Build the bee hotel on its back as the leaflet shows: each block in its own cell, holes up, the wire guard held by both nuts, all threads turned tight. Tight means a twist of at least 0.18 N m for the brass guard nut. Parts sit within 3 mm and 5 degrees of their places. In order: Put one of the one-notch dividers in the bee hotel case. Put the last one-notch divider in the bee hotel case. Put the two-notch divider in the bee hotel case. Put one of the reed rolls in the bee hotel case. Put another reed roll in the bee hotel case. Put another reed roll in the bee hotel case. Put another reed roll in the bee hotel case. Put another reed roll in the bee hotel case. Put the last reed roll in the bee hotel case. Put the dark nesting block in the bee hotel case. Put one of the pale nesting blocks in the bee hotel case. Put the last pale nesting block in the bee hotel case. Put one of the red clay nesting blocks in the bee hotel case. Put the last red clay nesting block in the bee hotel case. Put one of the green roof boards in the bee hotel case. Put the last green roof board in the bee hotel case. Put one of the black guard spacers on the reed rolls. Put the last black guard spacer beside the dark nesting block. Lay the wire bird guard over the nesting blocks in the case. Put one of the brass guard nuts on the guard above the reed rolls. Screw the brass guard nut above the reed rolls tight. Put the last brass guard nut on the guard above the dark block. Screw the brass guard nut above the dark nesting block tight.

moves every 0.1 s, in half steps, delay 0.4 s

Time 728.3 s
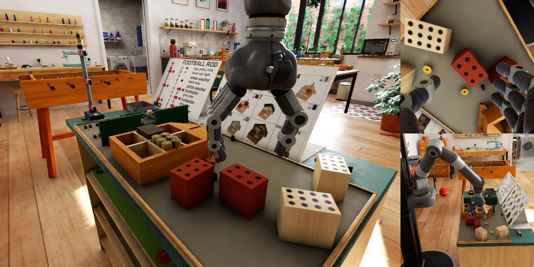C522 R527542339498600500400498506092t500441676i530556678m500557678r470557678e488406279

R525522476498508498500
R509514493
hold
R500498500
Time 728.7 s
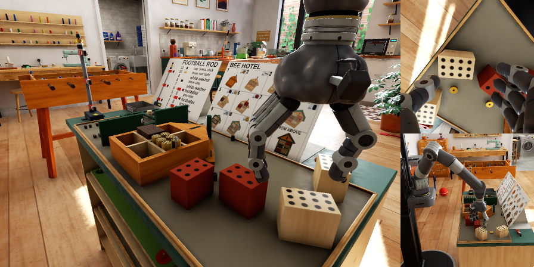C522 R542544324498600501402497520092t500441676i530556678m500557678r470557678e491410271

R500498500
R500502500i500499500
R500510500t500504500i500498500m500498500r500498500
R498520502t500502500
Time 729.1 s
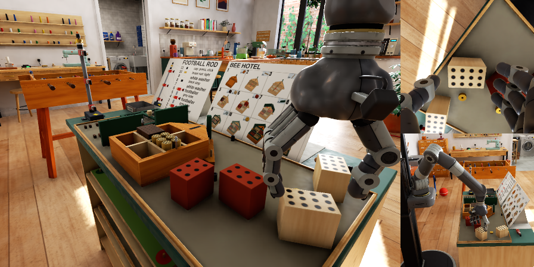C522 R546547321498600500403498524092t500441676i530556678m500557678r470557678e493412271

R498530502t500504500i500498500e515520496
R498536500t500499500i500499500r500500499e518522497
R500534500t500500499r500499500
R500524502t500499500
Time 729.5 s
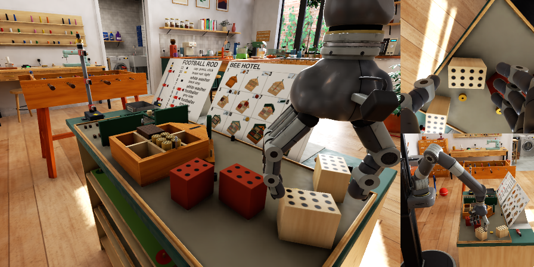C522 R546548321498600500403498524092t500441676i530556678m500557678r470557678e493412271

R498512500
hold
Rt500501500
Rt500504500i500495500m500496500r500496500
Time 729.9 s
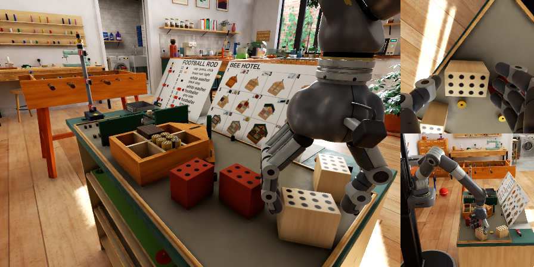C522 R545555321498600500403498524088t500443676i530555678m500555678r470555678e497417271

Rt500505500m500495500r500495500
R500500500t500505500i500495500m500495500r500495500
Rt500505500i500496500m500495500r500495500
Rt500501500i500499500m500499500r500499500
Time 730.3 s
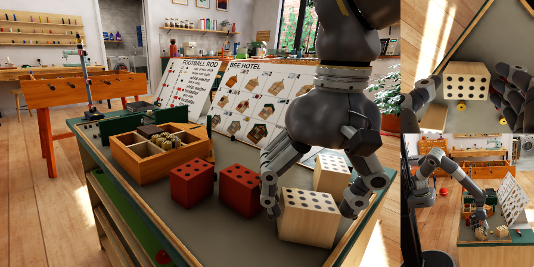C522 R545557321498600500403498524089t500443676i530554678m500555678r470554678e497417271

R500500500t500505500i500498500m500498500r500498500
Rt500511499i500495500m500496500r500495500
Rt500516498i500493499m500493499r500493499
R500498500t500513498
R500488500t500512499i500495500m500490499r500490499
R500476500t500508500i500498501m500492500r500492500
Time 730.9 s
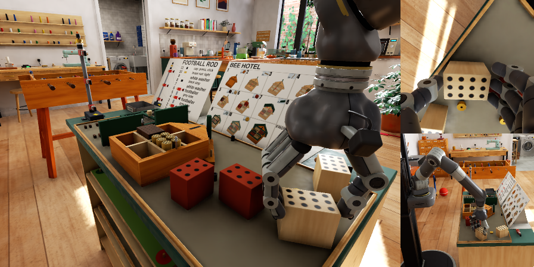C522 R545557321498600500403498524078t500448676i530549678m500549678r470549678e497417271

R500470500t500505500i500501501m500494500r500494500
R500472500t500504500m500495500r500495500
R500482500t500503500i500503500m500496500r500496500
hold
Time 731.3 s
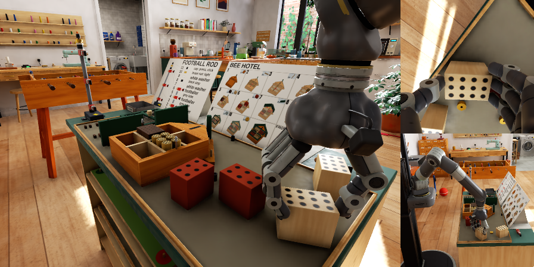C522 R545557321498600500403498524075t500451676i530542677m500550678r470549678e497417271

Rt500503500i500502500
Rt500504500m500495500
R500496500t500505499r500495499
R500484500t500506499i500499500
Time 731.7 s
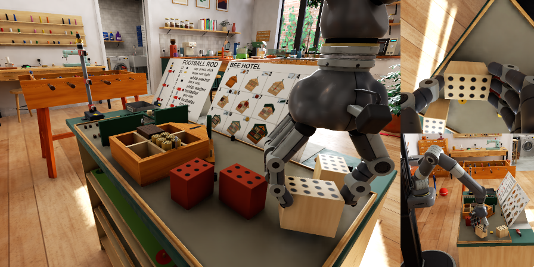C522 R546551321499600500403499524076t500450676i530543678m500549678r470549678e494414271

R498468500t500507499m500495499
R491444506500506500500
R481426511500510500500t500506500
R461428524500512500500
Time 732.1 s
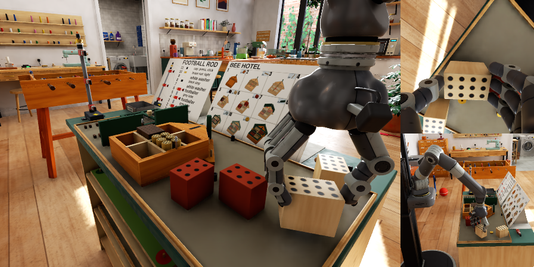C522 R546550321498600500403498524076t500449676i530544678m500549678r470548678e494414271

R445438535500514502500t500505500i500501500
R430458545500516502500m500496500r500496500
R423476549500516500500
R419490551500516502500
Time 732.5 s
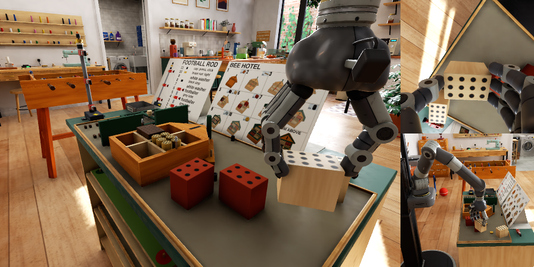C522 R542537323499600501404499529076t500449676i530543678m500549678r470548678e488407271

R419498551500518502500t500506499m500495500e474480528
R419500551500518502500i500499500r500495500e476482530
R419498551500518502500e475482532
R417498554500518500500e473484533
